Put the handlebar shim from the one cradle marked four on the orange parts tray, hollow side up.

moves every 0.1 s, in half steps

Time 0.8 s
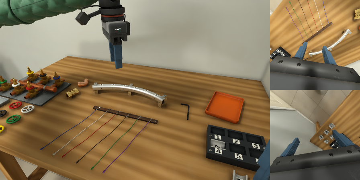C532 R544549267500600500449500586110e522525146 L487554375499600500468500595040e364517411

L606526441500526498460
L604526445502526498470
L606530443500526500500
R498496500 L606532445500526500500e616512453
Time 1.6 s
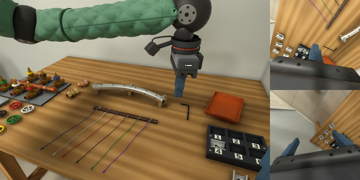C532 R544549266500600500449500586110e522524146 L532569352499600500505500600000e409524393

L600552449502526498500
L596562451500526498500
L590568455500526498500
L576574463500524498500
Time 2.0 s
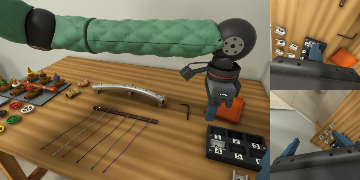C532 R544549266500600500449500586110e522525146 L552583341499600500525500597000e428525378

L556572472500520496500
L534560484500516496500
L518540492500510498500
L506522498500506498500
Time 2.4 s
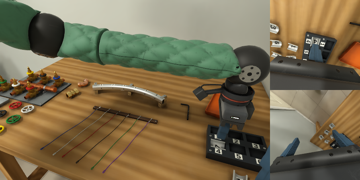C532 R544549266500600500449500586110e522525146 L559595338499600500534500594000e436527369

hold
L496500502
hold
hold
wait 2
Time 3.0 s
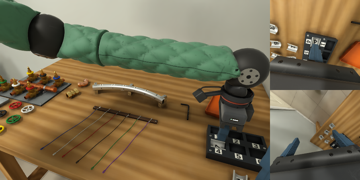C532 R544549266500600500449500586110e522525146 L559595338500600500535500594000e436528368

L494494502
hold
hold
hold
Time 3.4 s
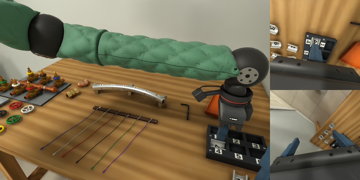C532 R544549267500600500449500586110e522525146 L559595338500600500535500594000e436528369

L498508500
L498520502
L496526502
L498522500e516500482
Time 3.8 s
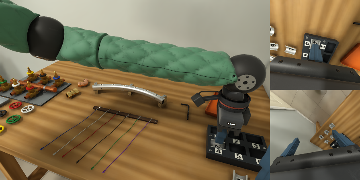C532 R544549266500600500449500586110e522525146 L559600338500600500535500594000e436529368

L498518500500500500500
L498512502
L496508500
L498502500
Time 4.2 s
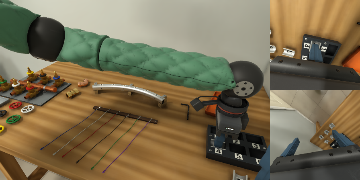C532 R544549267500600500449500586110e522525146 L559603338500600500535500594000e436529367

L498500500
L498498500500500500510
hold
L498494500
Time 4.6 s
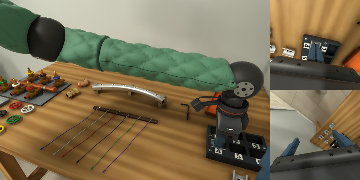C532 R544549266500600500449500586110e522525146 L559603338500600500535500594004e436529367

L496494500
hold
hold
hold
L498492500
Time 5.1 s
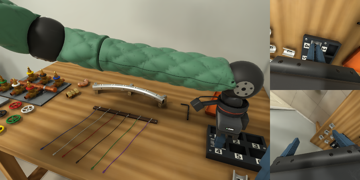C532 R544549266500600500449500586110e522525146 L559603338500600500535500594006e436529367

L498486500
L498476500
L496470502
L496466502
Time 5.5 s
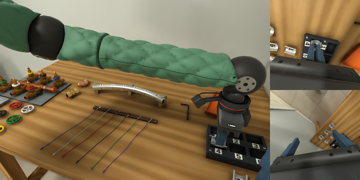C532 R544549267500600500449500586110e522525146 L559599338500600500535500594006e436528368

L496470500
L498482500
hold
hold
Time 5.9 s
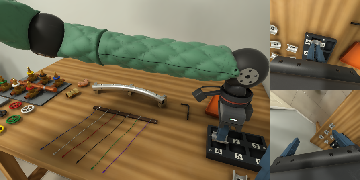C532 R544549266500600500449500586110e522525146 L559596338500600500535500594006e436527369

hold
L504488516
L510480536
L522476562500500498500
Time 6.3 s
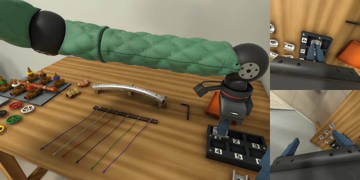C532 R544549266500600500449500586110e522525146 L561594343500600500535500594006e437526369

L531480582
L537484596500500496500
L539492602
L539500606502498496500
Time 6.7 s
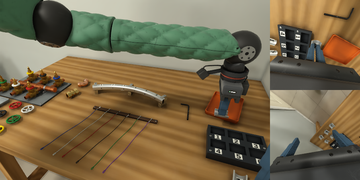C532 R544549267500600500449500586110e522525146 L570592363501600500535500594006e441520370

L537510600
L533520590
L525524568
L514524546
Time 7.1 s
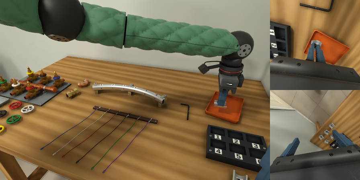C532 R544549267500600500449500586110e522525146 L577597380502600500534499594006e451514363

L504518524502502496500
L496508508
L494500504502500498500
hold
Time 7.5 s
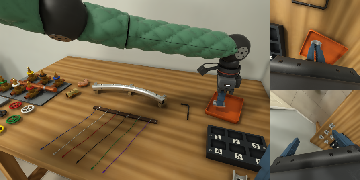C532 R544549267500600500449500586110e522525146 L577599383503600501534498594006e453513360

hold
L494506498
L492516498
L492518498
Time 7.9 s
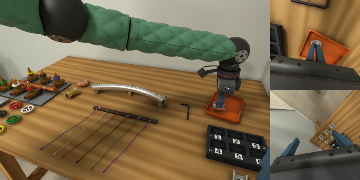C532 R544549266500600500449500586110e522524146 L577602383503600501534498594006e453514359

L492514498
L494508498
L492502498
L494496498
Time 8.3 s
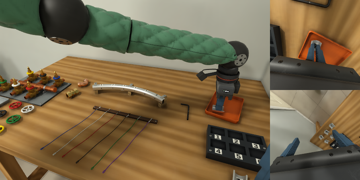C532 R544549267500600500449500586110e522524146 L577604383503600501534498594006e455514356

L492496500500500500500
hold
hold
L492496498500500500495
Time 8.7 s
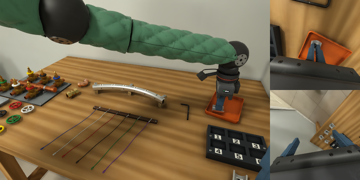C532 R544549266500600500449500586110e522525146 L577604383503600501534498594006e455514356

hold
hold
hold
L492486498
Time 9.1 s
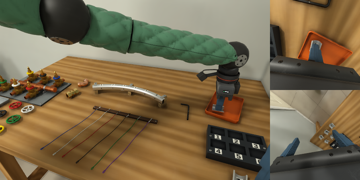C532 R544549267500600500449500586110e522525146 L577605383503600501534498594000e455514356

L492478498
L494464500
L494450500e516474496
L494436498500500498540
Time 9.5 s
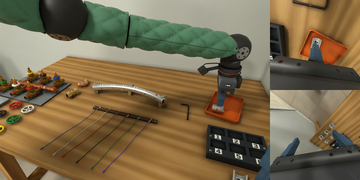C532 R544549266500600500449500586110e522525146 L577597383503600502534497594000e453513360

L486422498500500498540
L478416492498500500540
L468416488498500500540
L466430486500500500540
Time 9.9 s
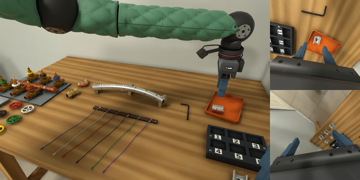C532 R544549266500600500449500586110e522525146 L573581381504600502534497594061e445511372

L468446488500500500540
L478466490498500500539
R498498500 L488484496
hold
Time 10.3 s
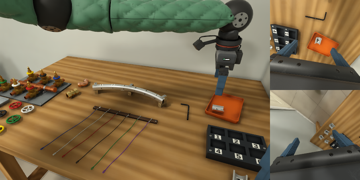C532 R544549266500600500449500586110e522525146 L569575379504600501534497594110e440511378

hold
hold
hold
hold
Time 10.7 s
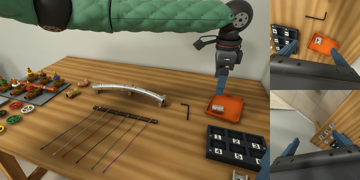C532 R544549266500600500449500586110e522525146 L569576379503600501534498594110e440511378

L496496498
hold
hold
hold
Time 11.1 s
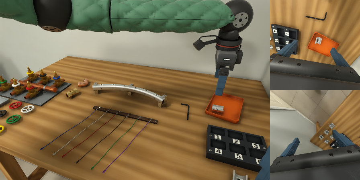C532 R544549266500600500449500586110e522525146 L569576379503600501534498594110e440511378

hold
hold
hold
hold
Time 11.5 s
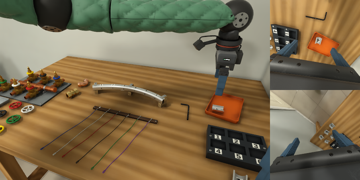C532 R544549266500600500449500586110e522525146 L569576379503600501534498594110e440511378

hold
hold
hold
hold
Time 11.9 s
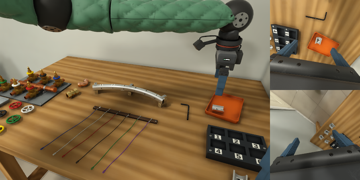C532 R544549266500600500449500586110e522525146 L569575379503600501534498594110e440511378

done
